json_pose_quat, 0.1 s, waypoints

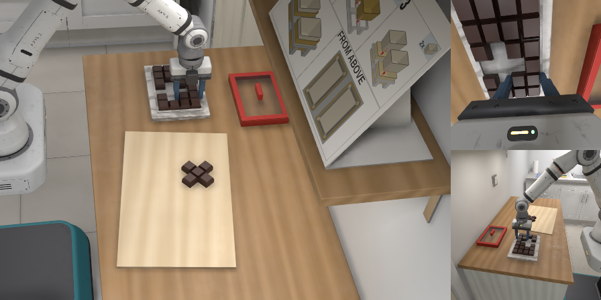R 575 107 894, 0 0 -100, 100 -1 0, 58. Base. Camera 294 -1388 2303, 18 66 -73, 98 -18 8
{"arm": {"position": [0.575, 0.107, 0.894], "rotation": [0.001, -0.710, -0.704, -0.001], "gripper": 0.058}, "base": [0.000, 0.000, 0.000]}

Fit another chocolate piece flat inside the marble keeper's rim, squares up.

{"arm": {"rotation": [-0.002, -0.711, -0.704, 0.000], "gripper": 0.068}, "base": [0.000, 0.000, -0.001]}
